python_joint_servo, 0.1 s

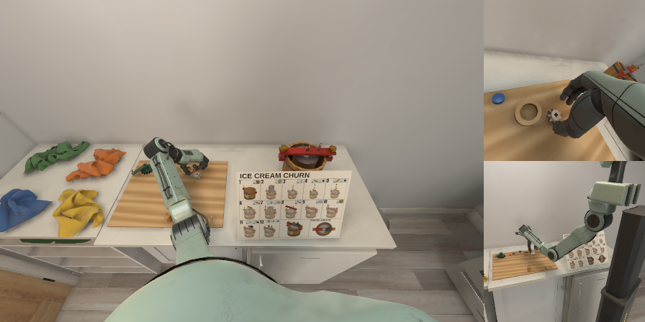R joints -4 36 74 -38 -101 72, 725 -73 70, 0 0 -100, 20 -98 0, 52, tips 19 21 149, 31 92 150, 8 92 150, -13 48 80. Torso joints 723. Base. Head -25 49. Camera 101 -33 791, 60 -28 -75, -43 -90 0
arm.servo_j([-0.073, 0.628, 1.285, -0.656, -1.769, 1.264])
arm.gripper.move(0.052)
arm.move_thumb(0.019, 0.021, 0.149)
arm.move_index(0.031, 0.092, 0.150)
arm.move_middle(0.008, 0.092, 0.150)
arm.move_ring(-0.013, 0.048, 0.080)
torso.move(0.723)
base.move(0.000, 0.000, 0.000)
head.move(-0.443, 0.849)

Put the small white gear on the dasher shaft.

arm.servo_j([-0.073, 0.624, 1.272, -0.654, -1.756, 1.274])
arm.move_index(0.031, 0.093, 0.150)
head.move(-0.442, 0.849)
